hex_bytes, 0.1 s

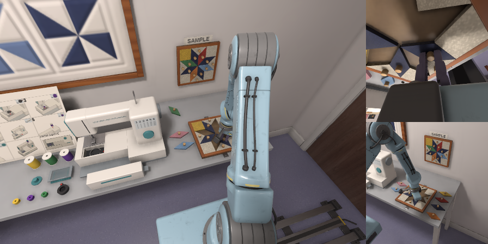R 199 685 513, 0 100 1, 92 1 -40, 13. Camera 717, 0 74 67, 100 0 0

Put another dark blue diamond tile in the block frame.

8008008008008008009D6
